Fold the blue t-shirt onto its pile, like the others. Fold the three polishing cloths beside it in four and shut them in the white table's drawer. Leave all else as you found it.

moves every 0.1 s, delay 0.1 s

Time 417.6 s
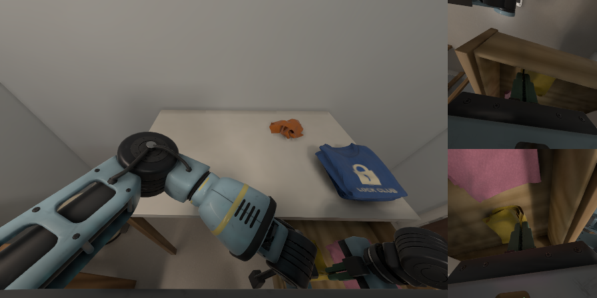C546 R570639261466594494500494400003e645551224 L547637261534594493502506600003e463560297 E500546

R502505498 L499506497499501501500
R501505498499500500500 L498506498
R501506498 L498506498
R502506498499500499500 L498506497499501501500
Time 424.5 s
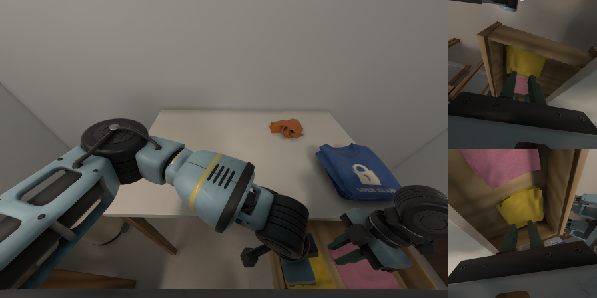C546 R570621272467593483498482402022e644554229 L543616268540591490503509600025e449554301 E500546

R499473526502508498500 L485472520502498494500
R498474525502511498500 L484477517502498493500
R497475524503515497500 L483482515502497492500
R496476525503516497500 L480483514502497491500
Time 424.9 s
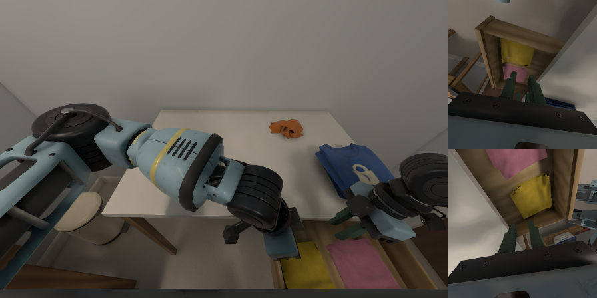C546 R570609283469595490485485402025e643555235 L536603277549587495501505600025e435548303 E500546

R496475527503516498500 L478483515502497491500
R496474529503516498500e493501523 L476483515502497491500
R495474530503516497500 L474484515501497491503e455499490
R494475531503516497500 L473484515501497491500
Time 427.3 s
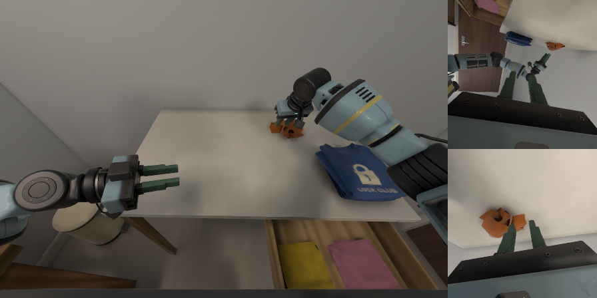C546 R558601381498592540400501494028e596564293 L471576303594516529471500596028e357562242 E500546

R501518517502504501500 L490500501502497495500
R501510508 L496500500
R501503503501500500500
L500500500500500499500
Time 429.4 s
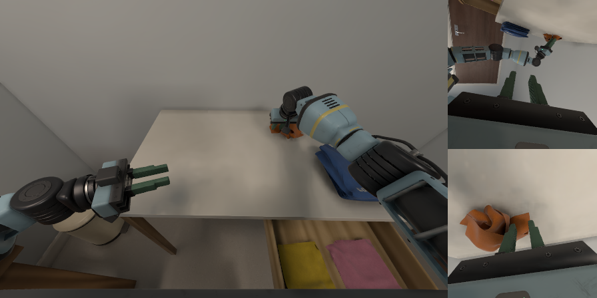C546 R561618395501591542400500501025e581567298 L466577304594507533467500594028e355565236 E500546

R501505501
hold
R500501500
hold
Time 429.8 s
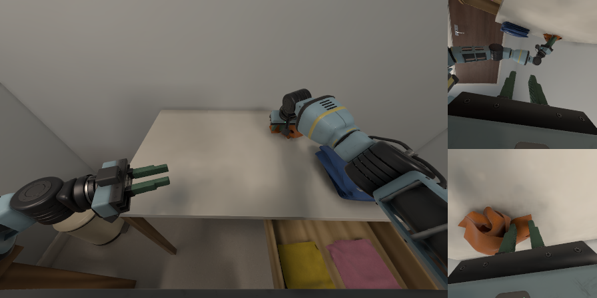C546 R561620396501591542400501501025e580567298 L466577304594507533467500594028e355565236 E500546

hold
R500501500
R500502501
R500502502
R500502502
R500502501
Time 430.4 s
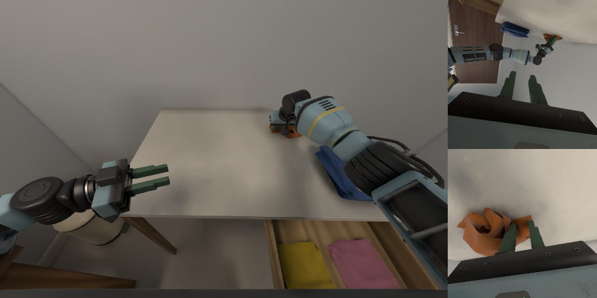C546 R561621396501591542400501501025e579567298 L466577304594507533467500594028e355565236 E500546

R500503501
R500503501
R500502501
R500502501
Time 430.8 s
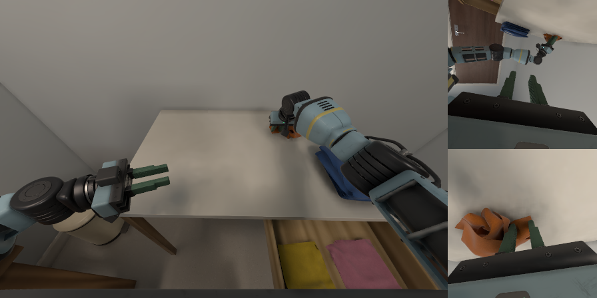C546 R561622397501591542400501501025e578567298 L466577304594507533467500594028e355565236 E500546

R500502501
R500502501
hold
hold
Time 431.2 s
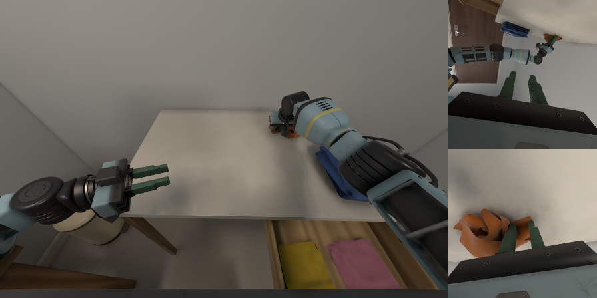C546 R561622397501591542400501501025e577567299 L466577304594507533467500594028e355565236 E500546

hold
R501502501
hold
R500503501
R500503501500500500495
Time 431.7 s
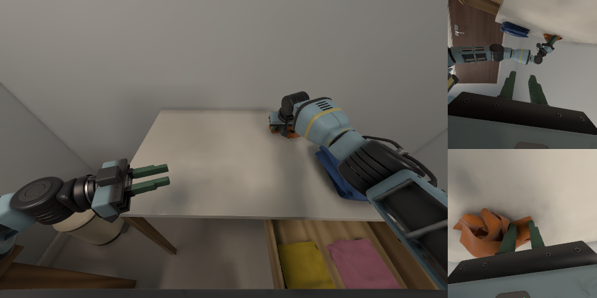C546 R561622397501591542400500501025e577567299 L466577304594507533467500594028e356565236 E500546

R501503500
R502503500500500500496
R503503500
R503503500500500500496
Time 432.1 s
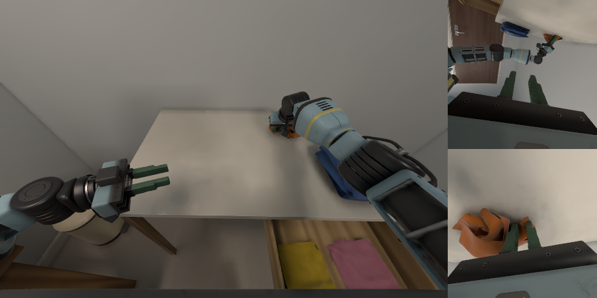C546 R562622397500590543400500501017e577567299 L466577304594507533467500594028e356565236 E500546

R504503500
R504504500500500499497
R504504500
R503504500499500500495
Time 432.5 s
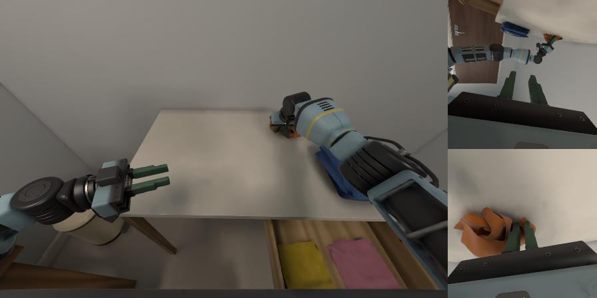C546 R563622398500590543400500501010e578567299 L466577304594507533467500594028e356565236 E500546

R504504500499500500495
R503504500
hold
hold
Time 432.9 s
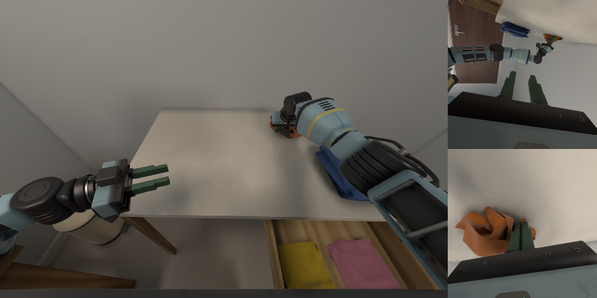C546 R563622398500590543400500500002e578567299 L466577304594507533467500594028e356565236 E500546

hold
R501495500
R501489499
R499478499500501500500
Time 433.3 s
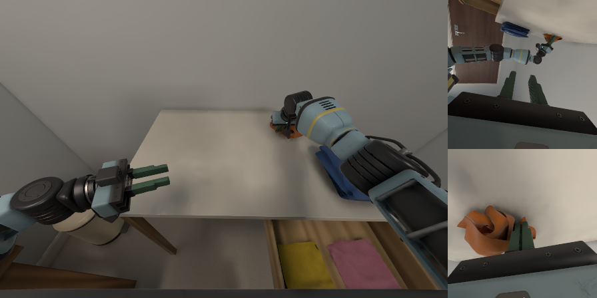C546 R564621397501591542400500500002e578567298 L466577304594507533467500594028e355565236 E500546

R498471498
R497467498499498499500
R498467497499496498500
R497468496500494497500
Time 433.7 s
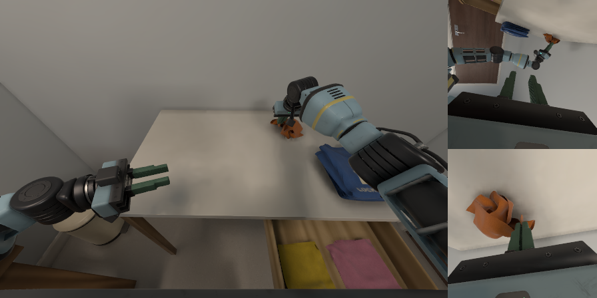C546 R563608397501591542400501499002e581563299 L466577304594507533467500594028e355565236 E500546

R497468496500492496500
R497468495499492496500
R497468495499492497500
R496469494500492497500
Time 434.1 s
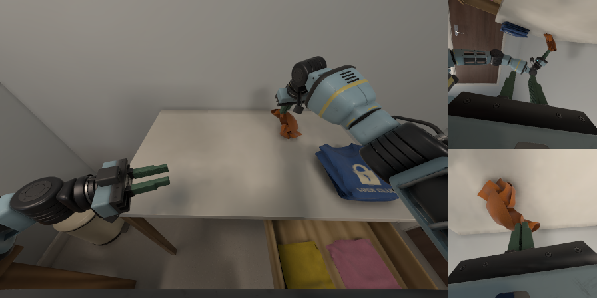C546 R562594395501591542401507488002e583557299 L466577304594507533467500594028e355565236 E500546

R496469494500493497500e506482499
R496468493500493497500e505481500
R496468492500492496500e502485501
R494470492499491496500e500486499
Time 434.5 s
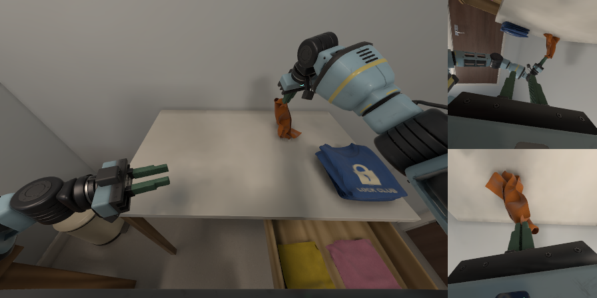C546 R560580392501591542404512476002e585550299 L466577304594507533467500594028e355565236 E500546

R493469491499491496500
R493470490500491495500
R492471489500491495500
R491471488499491496500
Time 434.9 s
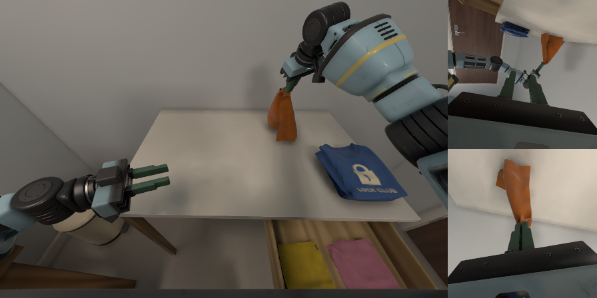C546 R557566388501591542409518463002e586543299 L466577304594507533467500594028e356565236 E500546

R490472486499491496500
R490473485499491496500
R490473485499491496500
R489474485499491496500
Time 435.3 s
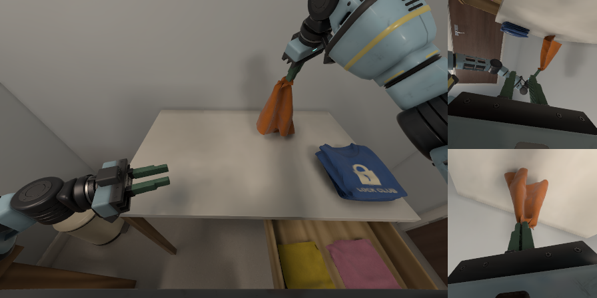C546 R553553382501591541416523450002e586537298 L466577304594507533467500594028e355565236 E500546

R488475483500491496500
R487476482500490496500
R487477481499490495500
R486479480499490495500
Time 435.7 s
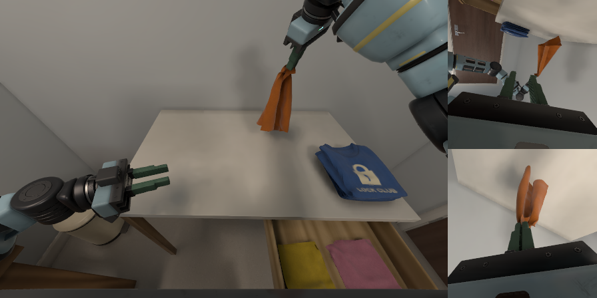C546 R547542374501591541426528438002e585532298 L466577304594507533467500594028e355565236 E500546

R485480479499490496500e502483495
R485482478499491496500e504479493
R485483477499491496500e505477491
R484485476499491497500e505478491
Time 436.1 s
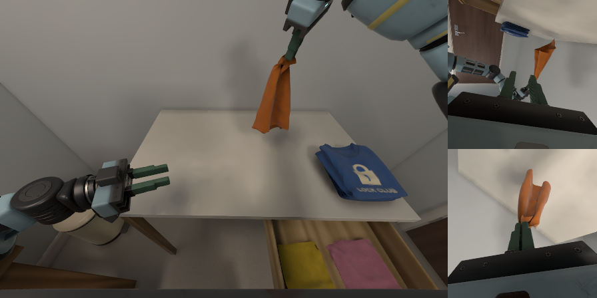C546 R541534365501592540438532428002e585525296 L466577304594507533467500594028e355565236 E500546

R484485476499491497500e504477490
R484486475499491496500e503475488 L500500500
R484488474499491496500e502476488
R483490474499491496500e500483491
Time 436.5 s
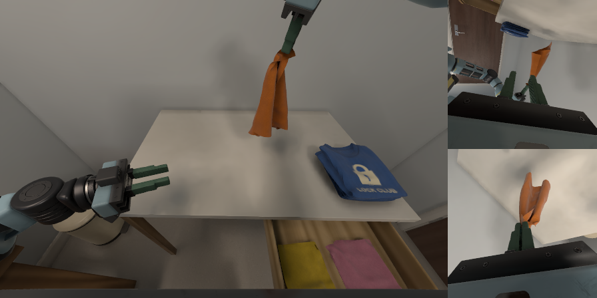C546 R534527354501592539451535420002e587514291 L466577304594507533467500594028e355565236 E500546

R483491474499490496500e498491496
R483494473499491496500e497495498
R483495473499493497500e498490495
R483496472499493498500e499486492
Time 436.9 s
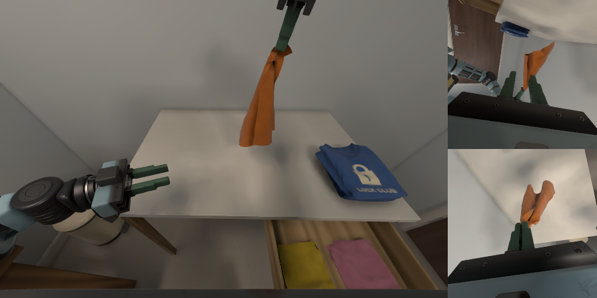C546 R526524342501592538465536414002e587509289 L466577304594507533467500594028e355565236 E500546

R483495471499493498500e498487493
R484498472499493497500e496492496
R485498473499493497500
R488499478499494497500
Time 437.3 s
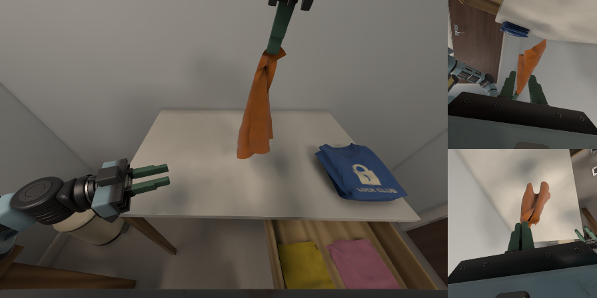C546 R519522329501593538476537410002e585503286 L466577304594507533467500594028e355565236 E500546

R491499484499496498500
R495500492
R499500498500499500500
hold
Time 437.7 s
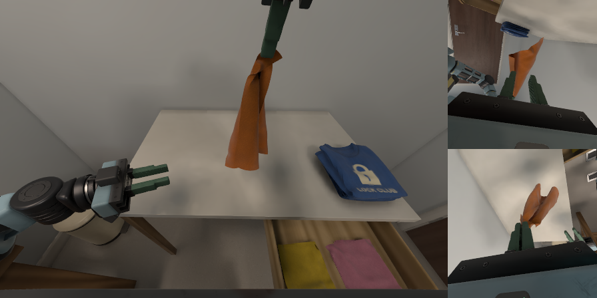C546 R516522323501593537481537409002e584502286 L466577304594507533467500594028e356565236 E500546

hold
R500500500
hold
hold
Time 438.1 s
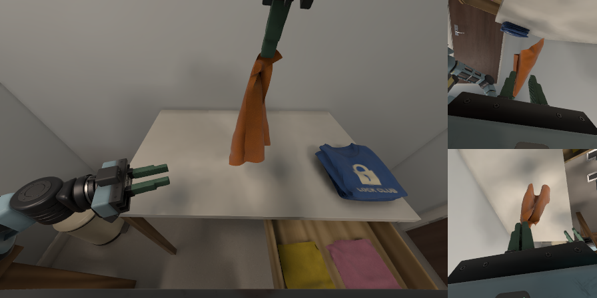C546 R516522323501593537482537409002e584502286 L466577304594507533467500594028e355565236 E500546

hold
hold
hold
hold
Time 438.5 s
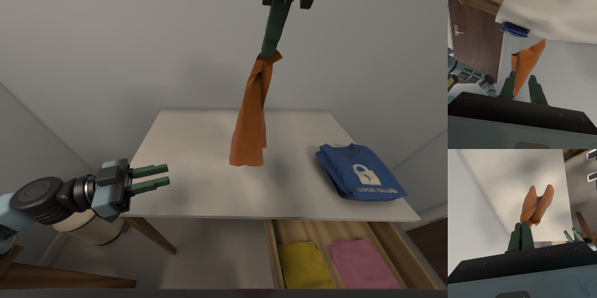C546 R516522323501593537482537409002e584502285 L466577304594507533467500594028e355565236 E500546

hold
hold
hold
hold
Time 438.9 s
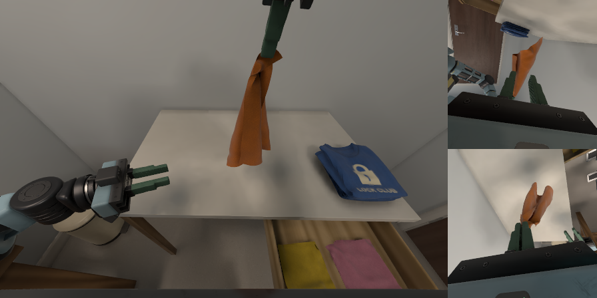C546 R516522323501593537482537409002e584502285 L466577304594507533467500594028e355565236 E500546

hold
hold
hold
hold
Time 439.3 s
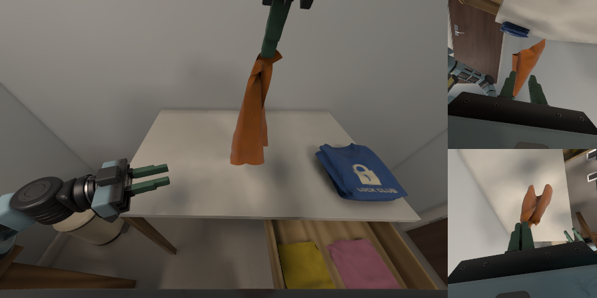C546 R516522323501593537482537409002e584502285 L466577304594507533467500594028e355565236 E500546

hold
hold
hold
hold
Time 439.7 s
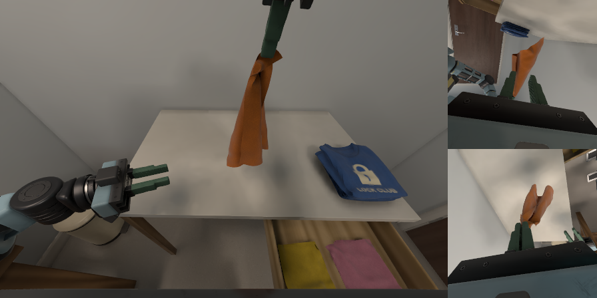C546 R516522323501593537482537409002e584502285 L466577304594507533467500594028e355565236 E500546

hold
hold
hold
hold
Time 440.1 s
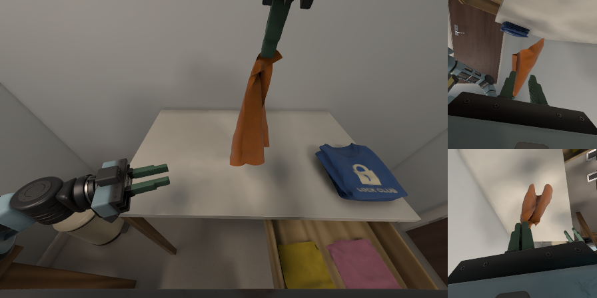C546 R516522323501593537482537409002e584502285 L466577304594507533467500594028e355565236 E500546

hold
hold
hold
hold
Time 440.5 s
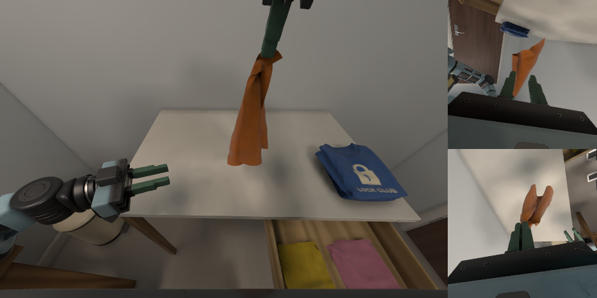C546 R516522323501593537482537409002e584502285 L466577304594507533467500594028e355565236 E500546

hold
hold
hold
hold
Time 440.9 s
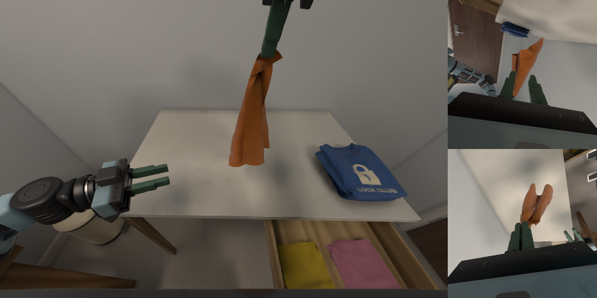C546 R516522323501593537482537409002e584502285 L466577304594507533467500594028e355565236 E500546

hold
hold
hold
hold
